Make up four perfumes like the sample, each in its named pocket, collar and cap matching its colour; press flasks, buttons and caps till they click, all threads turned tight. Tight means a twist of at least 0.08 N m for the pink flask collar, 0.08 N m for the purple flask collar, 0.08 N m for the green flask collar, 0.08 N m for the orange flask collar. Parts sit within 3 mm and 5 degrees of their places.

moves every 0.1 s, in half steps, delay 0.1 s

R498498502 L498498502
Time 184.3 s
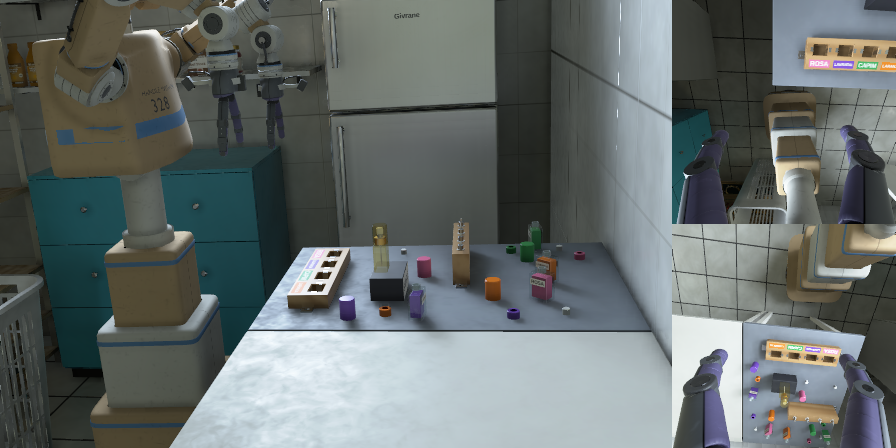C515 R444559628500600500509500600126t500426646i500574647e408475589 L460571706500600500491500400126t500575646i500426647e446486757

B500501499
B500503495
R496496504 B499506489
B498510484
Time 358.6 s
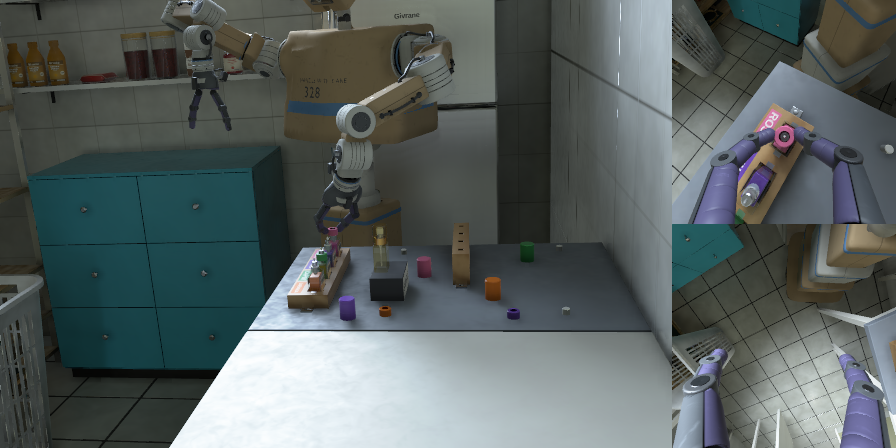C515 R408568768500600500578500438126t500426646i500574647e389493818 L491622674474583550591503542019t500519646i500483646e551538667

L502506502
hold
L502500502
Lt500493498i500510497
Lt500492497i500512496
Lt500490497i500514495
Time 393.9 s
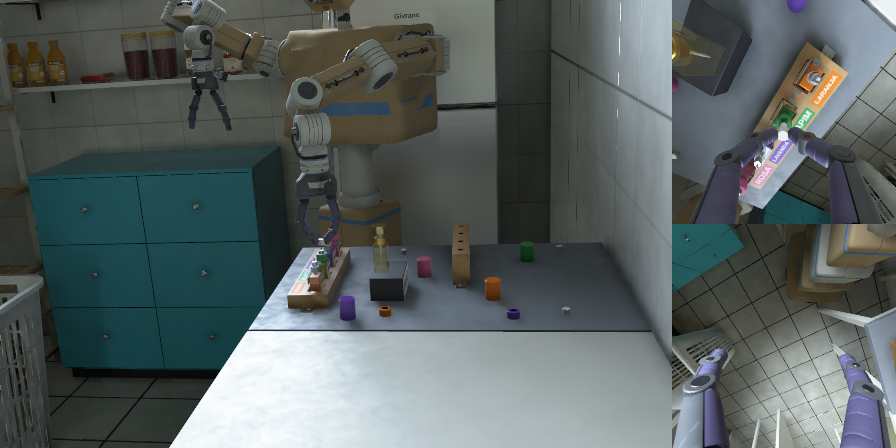C515 R408568768500600500578500438126t500426646i500574647e389492818 L484616637500600500409500458009t500512646i500486646e520530678

L504502504502500494500
L502500504500500494500
hold
Lt500494498i500510496
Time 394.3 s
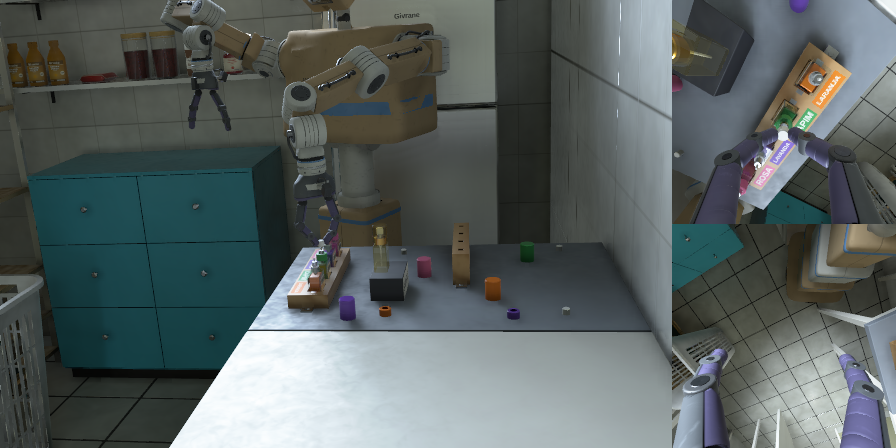C515 R408568768500600500578500438126t500426646i500574647e389492818 L484617637503600501409503458009t500512646i500486646e515533681

hold
Lt500492497i500513495
L504500506t500487494i500519491
L504504506500500502500t500485493i500522489
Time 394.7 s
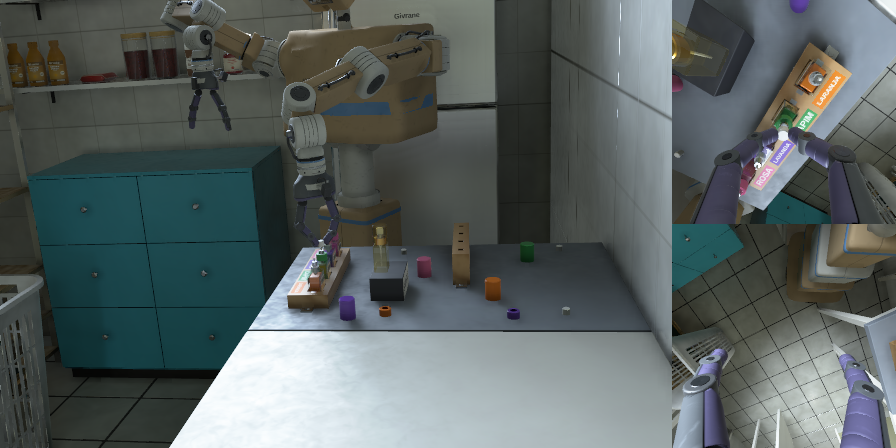C515 R408568768500600500578500438126t500426646i500574647e389492818 L484617637503600501409503458009t500512646i500487646e515533682

L504506506
L506506504
L506508504
L506510506i500521490
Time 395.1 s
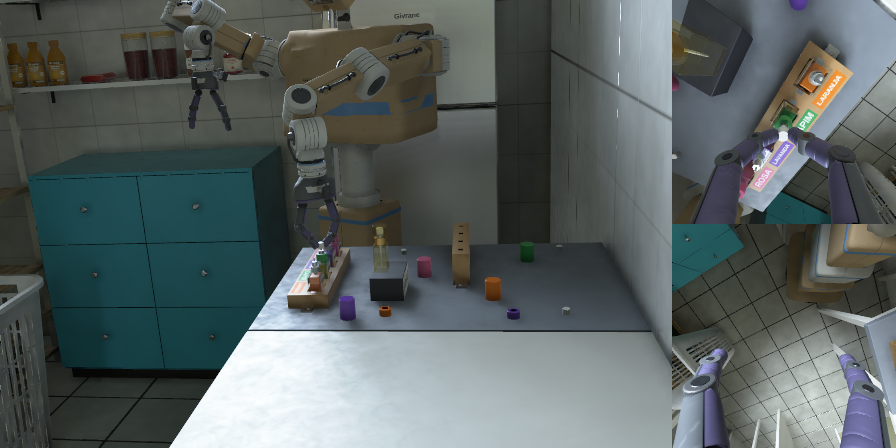C515 R408568768500600500578500438126t500426646i500574647e389492818 L484618637503600501409503458008t500512645i500487646e515534682

L504512506
L506514506
hold
hold
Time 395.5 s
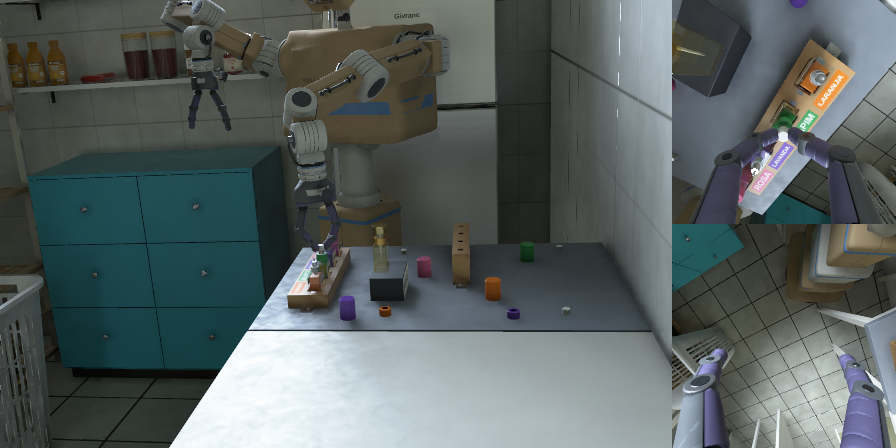C515 R408568768500600500578500438126t500426646i500574647e389492818 L484620637503600500409503458008t500512645i500487645e515535682

L506502504
L506498504
L506494504
L506492506
L504492506
